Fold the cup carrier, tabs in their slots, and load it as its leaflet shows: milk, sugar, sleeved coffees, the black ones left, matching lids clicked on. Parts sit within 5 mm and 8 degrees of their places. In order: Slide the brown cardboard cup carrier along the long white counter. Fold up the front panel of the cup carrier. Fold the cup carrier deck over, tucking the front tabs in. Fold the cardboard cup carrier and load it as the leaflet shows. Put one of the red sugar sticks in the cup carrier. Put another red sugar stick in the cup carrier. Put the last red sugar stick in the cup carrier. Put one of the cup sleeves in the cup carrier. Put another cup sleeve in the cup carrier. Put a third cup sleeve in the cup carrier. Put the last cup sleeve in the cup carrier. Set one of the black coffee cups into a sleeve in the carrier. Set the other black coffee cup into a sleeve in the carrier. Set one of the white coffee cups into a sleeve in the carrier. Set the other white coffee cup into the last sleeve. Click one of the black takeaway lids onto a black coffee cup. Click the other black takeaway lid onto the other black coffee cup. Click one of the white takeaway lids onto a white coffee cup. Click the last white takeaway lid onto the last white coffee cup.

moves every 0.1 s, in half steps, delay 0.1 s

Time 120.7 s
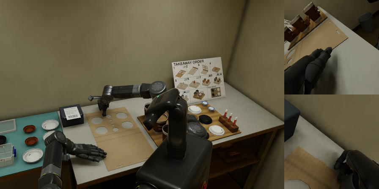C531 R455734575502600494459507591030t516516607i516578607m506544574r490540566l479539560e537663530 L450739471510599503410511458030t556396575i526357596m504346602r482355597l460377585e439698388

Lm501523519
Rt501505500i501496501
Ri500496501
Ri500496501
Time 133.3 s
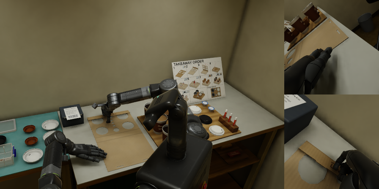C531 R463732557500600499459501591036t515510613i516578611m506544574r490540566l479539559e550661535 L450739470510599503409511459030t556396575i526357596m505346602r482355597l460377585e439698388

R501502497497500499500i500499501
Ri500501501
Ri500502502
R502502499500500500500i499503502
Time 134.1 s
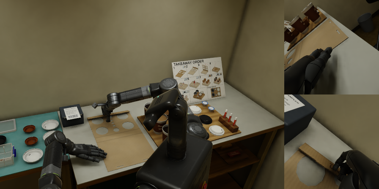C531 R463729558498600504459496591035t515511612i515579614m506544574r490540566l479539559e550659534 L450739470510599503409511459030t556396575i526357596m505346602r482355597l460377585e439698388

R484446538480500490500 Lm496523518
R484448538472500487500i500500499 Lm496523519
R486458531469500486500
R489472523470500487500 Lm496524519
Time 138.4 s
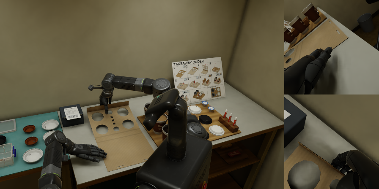C531 R462719563513594469463534586058t515510624i521583625m504584626r488584622l472586609e540659531 L450739471511599503409511460030t556396575i526357596m504347602r482355597l460377585e439698388

R505430466505500502500
R501430455510500505500
R497432446515500505500e522458496
R495434434517500507500e519454493
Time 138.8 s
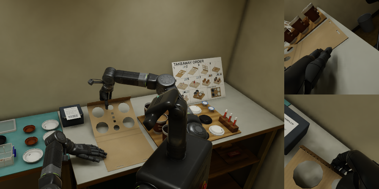C531 R462705556511596474462528588058t515510624i521583625m504584626r487584622l472586609e544653531 L450739471510599503409511460030t556396575i526357596m504347602r482355597l460377585e439698388

R494440425520498508500e516458492 Lm497523519
R497446416520498510500t500495500i500505500m500505499r500505500l501502500e514460491
R500456406522500509500t500494500i500507500m500506500r500506500l501504500
R502462399520500510500i501507500m500505500l501503500
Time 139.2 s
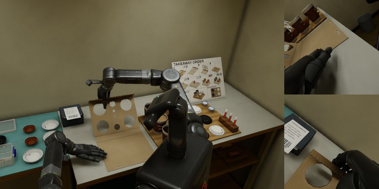C531 R461694541505599488460513591063t515508624i521586625m504586625r487586622l472589609e548644530 L450739471511599503409511459030t556396575i526357596m504347602r482355597l460377585e439698388

R504472401520500508500i500502500l501499500
R513476402513500506500l501500500
R528480401e496468482
R538488399500500500500i500499500l500503499
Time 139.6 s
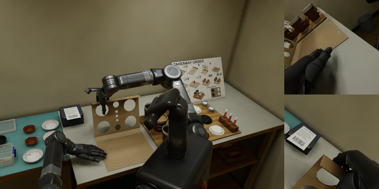C531 R463688521499600500460499592070t515504624i521590625m504589626r487590622l473590609e548638527 L450739471510599503409511459030t556396575i526357596m504347602r482355597l460377585e439698389

R541498402 Lm496523519
R540510405
R541522407e481484483
R539534409e472486480
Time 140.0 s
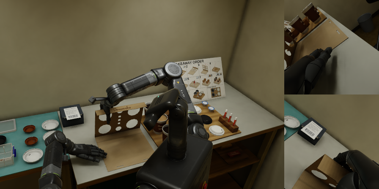C531 R472688502499600501460499592070t515504624i521590625m504589626r487590622l473593608e547633524 L450739470510599503409511459030t556396575i526357596m504347602r482355597l460377585e439698389

R537544414l500499500e463492479
R535556419e455500480
R531566427e446510479 Lm497523519
R527568439l499501500e446514479
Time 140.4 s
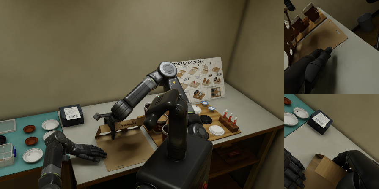C531 R479698485499600501460499592070t515504624i521590625m504589626r487590622l473592608e540631520 L450739470510599503409511459030t556396575i526357596m504346602r482355597l460377585e439698389

R520562455l499502500e451516482
R514550469l499500500
R510538480l500497501
R506524487l500497501
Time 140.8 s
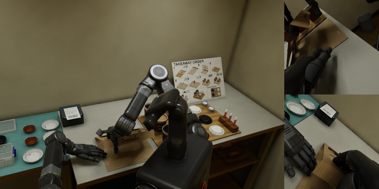C531 R483710476500600500460499592070t515504624i521590625m504589626r487590622l472592608e530634516 L450739470510599503409510459030t556396575i526357596m504346602r482355597l460377585e439698389

R504512494
R502502499
Rl500502499 Lm498523519
hold
R501500497
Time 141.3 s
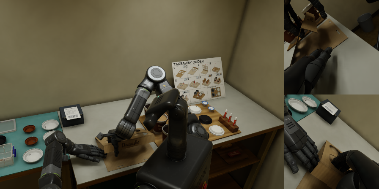C531 R483712475500600500460500592070t515504624i521590625m504589626r487590622l473588609e527636516 L450739470510599503409511459030t556396575i526357596m504346602r482355597l460377585e439698389

R506516487
R510528475l499503499
R513522470l499504499
R514506467l499504499
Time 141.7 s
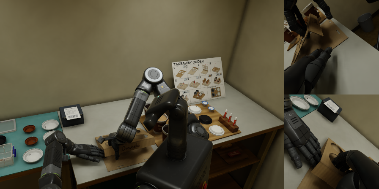C531 R485716471500600500460500592070t515504624i521590625m504589626r487590622l473589609e524637514 L450739470510599503409511459030t556396575i526357596m504346602r482355597l460377585e439698389

R517502464l499505498
R519508459r500497500l500501500 Lm497524520
R519516459i501495500r500496500
R516522462i501494500r500495500e463506462
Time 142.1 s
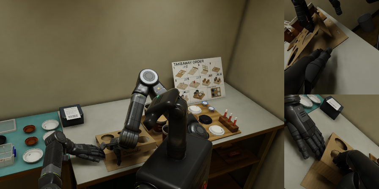C531 R488718465500600500460500592072t515504624i521593625m504589626r488593622l473592608e519638510 L450739471510599503409511459030t556396575i526357596m505346601r482355597l460377585e439698389

R513524470r499495500e468508471
R508522482i500495501r499495500
R505514492 Lm497524520
Ri500496501
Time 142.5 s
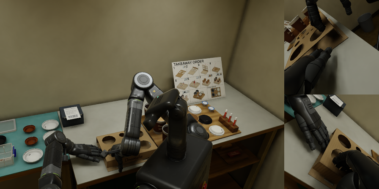C531 R490723460500600500460500592070t515504624i521589625m504589626r487590621l473592608e513639505 L450739470510599503409511459030t556396575i526357596m505346601r482355597l460377585e439698389

hold
hold
hold
hold
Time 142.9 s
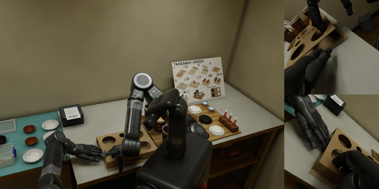C531 R490723460500600500460500592070t515504624i521588626m504589626r487589621l473592608e512640504 L450739470510599503409511459030t556396575i526357596m505346601r482355597l460377585e439698389

Rr500498500 Lm497525520
R501502497i500498500
R501504497l499500500
R502506499
R502506499l500499500
R502506499i501499500
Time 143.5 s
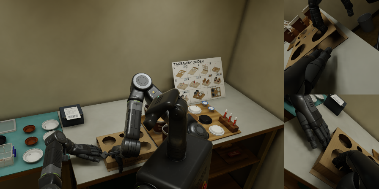C531 R490724460500600500460500592070t515504624i521588626m504589626r487589621l472592608e512641504 L450739470510599503409511459030t556396575i526357596m504347602r482355597l460377585e439698389

R500504500r500499501
Rl499501500
Lm497524520
hold
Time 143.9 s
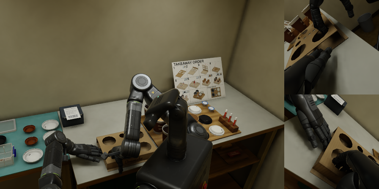C531 R490725460500600500460500592070t515504624i521588626m504589626r487589622l472592608e511641504 L450739470510599503409511459030t556396575i526357596m504347602r482355597l460377585e439698389

Ri500499500l500498500
R500502500r500500499
R500504500l501498500
R500506500i500500499l500501500 L496514495m497525521
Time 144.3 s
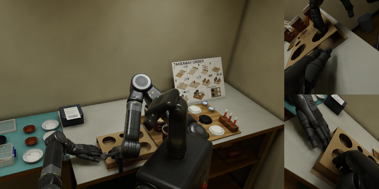C531 R490725460500600501460499592070t515504624i521588625m504589626r487589622l472591608e511641504 L450739470510599503409510459030t556396575i526357596m504346601r482355597l460377585e439698389

R501508502r500501500 L492504495
R501508502l502495501 L484496491
L470492487
Ri500501501 L452492479m499523518
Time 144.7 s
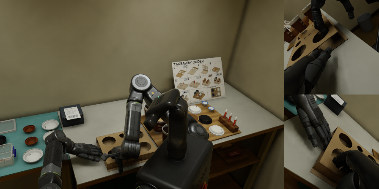C531 R490725460500600502460499592070t515504624i521589624m504589626r487590621l473592608e510642503 L450738470509600502409509459028t556396575i526357596m503349605r482355597l460377585e438697389

Rl501492502 L439494473m500522516
Rl500495502 L434492471m501517511
Rl502490503 L436488470m501514509
R502504499l501492502 L439472471496496506500m501510507
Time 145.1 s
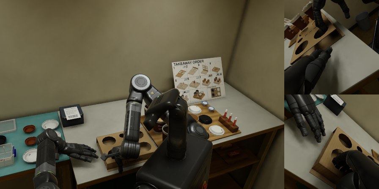C531 R490725460500600502460498592070t515504624i521590625m504589626r487590622l473591608e510641503 L439735466507600500409507459023t556396575i526357596m502360615r482355597l460377585e437694387

R500498500l502490502 L444446474496488508500m501507504e483458483
R499496503 L456420480498482507500m501497498e481450477
R498496507 L480402486498478507500m501485489e482450475
R497494514l502495501 L495398493499476504500m501483487e487454477
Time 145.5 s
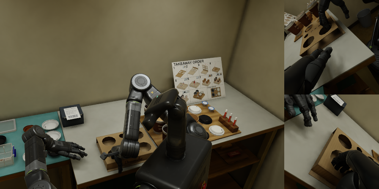C531 R489725460500600502460499592070t515504624i521590625m504589626r487590622l473585610e511641504 L428726461504600499412503452019t556396575i526357596m503369620r482355597l460377585e434687384

R496492518 L504396499499476504500m501487489e491454480
R495482517l501501500 L504402499501478504500m500491491e492456484
R500468511l498509498 L504416499501480502500m500494494e494460489
R502448510500496500500l498510498 L504434499501484502500
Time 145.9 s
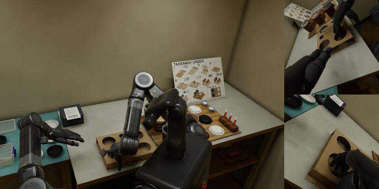C531 R488723463500600500460500592070t515504624i521590625m504589626r487590622l475581611e515640507 L427705460501600500421501439028t556396575i526357596m504350606r482355597l460377585e432677379

R505430513500490500500l498508498 L504452499501488502500
R508416523500480500500 L502470499501492502500
R514406533500472500500 L502486499
R516408539500470500500
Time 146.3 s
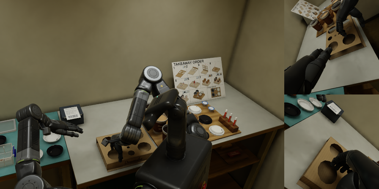C531 R488710466500600500454500589070t515504624i521590625m504589626r487590622l473590609e525633512 L427695460500600500427500431030t556396575i526357596m504347602r482355597l460377585e431672378

R516418539500472500500e606482545
R516438532500478500500
R513452523500482500500
R507470514500488500500
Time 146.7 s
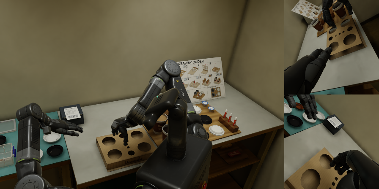C531 R491693474500600500438500578070t515504624i521590625m504589626r487590622l473589609e546629521 L427695460500600500427500431030t556396575i526357596m504347602r482355597l460377585e431672378

hold
hold
hold
hold
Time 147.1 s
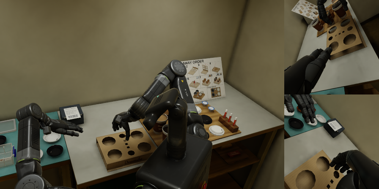C531 R492690476500600500434500575070t515504624i521590625m504589626r487590622l473589609e551629523 L427695460500600500427500431030t556396575i526357596m504347602r482355597l460377585e431672378

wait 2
L502498499
R503498497
L503498501
hold
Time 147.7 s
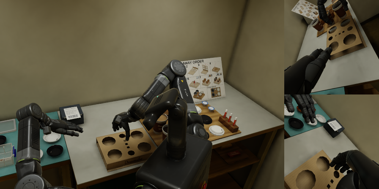C531 R492690476500600500434500575070t515504624i521590625m504589626r487590622l473589609e551629523 L427695460500600500427500431030t556396575i526357596m504347602r482355597l460377585e431672378

L502498499
hold
B500500499
B496497492
B489491478
B480485461
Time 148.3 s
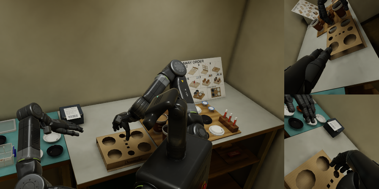C531 R493690476500600500434500575070t515504624i521590625m504589626r487590622l473589609e552629523 L428695461500600500427500432030t556396575i526357596m504347602r482355597l460377585e432672379

R511496502 B472479446
B466475435
B462473429
B461473426
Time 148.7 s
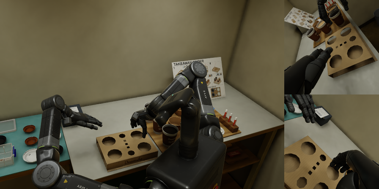C531 R517690484500600500445500584070t515504624i521590625m504589626r487590622l473589609e582629523 L450695478500600500418500443030t556396575i526357596m504347602r482355597l460377585e442672396

B462474427
B465475432
B470478442
B477483455
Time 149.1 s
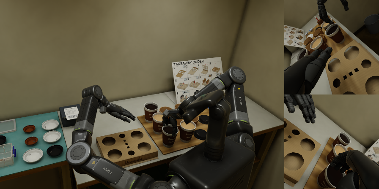C531 R554690490499600500464500593070t515504624i521590625m504589626r487590622l473589609e624629514 L487695497500600500408500461030t556396575i526357596m504347602r482355597l460377585e462672419

B485489471
B494495487
hold
hold
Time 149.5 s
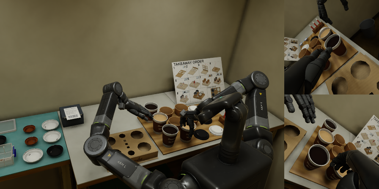C531 R571690489499600500473500596070t515504624i521590625m504589626r487590622l473589609e643629507 L505694503499600500405500470030t556396575i526357596m504347602r482355597l460377585e473672428

hold
hold
hold
hold
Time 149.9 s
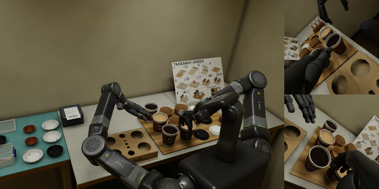C531 R569690490500600500472500596070t515504624i521590625m504589626r487590622l473589609e643629507 L504695504500600500405500469030t556396575i526357596m504347602r482355597l460377585e472672428

hold
hold
hold
Rt500496501i500505501m500503500r500493499l500501500
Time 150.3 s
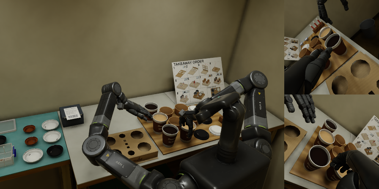C531 R570690490500600500472500596070t515504624i521590625m504589626r487590622l473589609e643629507 L504695504500600500405500469030t556396575i526357596m504347602r482355597l460377585e472672428

Rt500490500i501509500m501508500r500475491l502484502
Rt500486499i502514499m502513500r502456470l506457489
Rt500488498i502509499m502513500r503459451l506450463
Ri502506499m501509500r503477459l503470454
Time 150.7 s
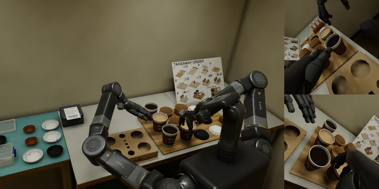C531 R570690490500600500472500596088t515495624i522600626m505597626r487562611l476569611e643629507 L504695504500600500405500469030t556396575i526357596m504347602r482355597l460377585e472672428

Rr501494478l500494465
Rl500503484
Rr500501495l501501494
Rl501500497
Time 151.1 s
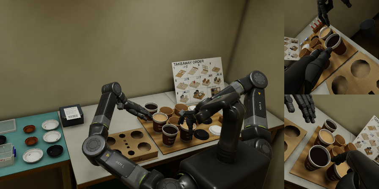C531 R570690490500600500472500596096t515488623i524604625m506606626r490539570l478539563e643629507 L504695504500600500405500469030t556396575i526357596m504347602r482355597l460377585e472672428

Rr500500498
Rr500500499
R503494501t500509501i500496500m500496499 L499496496
R510484509500502500500t500515501i500491500m500491499 L492490490500496500500
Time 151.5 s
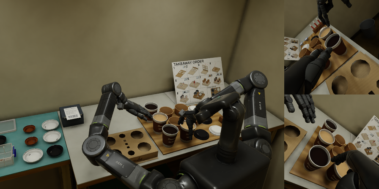C531 R570690490500600500472500596096t515488623i524604625m506606626r490540566l479539560e643629507 L504695504500600500405500469030t556396575i526357596m504347602r482355597l460377585e472672428

R518478525500504500500t500516501i500489500m500489500 L481482482500492500500
R532484548500510500500t500514500m500487500 L471474472500490500500
R544496569500514500500t500507500i500492499m500488500 L462470467500488500500
R553508583500518500500t500507500i500489500m500488500 L457468463500484500500
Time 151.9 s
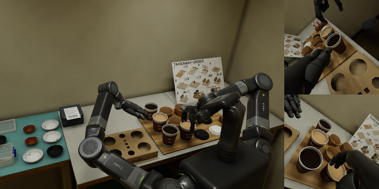C531 R574687497500600500477500597070t515507624i524592625m506592625r490540566l479539560e649632507 L499691500500600500407500464030t556396575i526357596m504347602r482355597l460377585e470671424

R559516592500520500500t500509500i500496500m500498500l500500499e575550496 L448468457500482500500
R559518593502520499500t500501500i500499500m500499500l500500499e571548491 L445468454500482500500
R559520592502520499500t500501500i500499500m500499500e564548490 L444470452500482500500
R559522592502520499500t501514499i499490500m500490499r500500498l500500499e555546488 L445474454500482500500
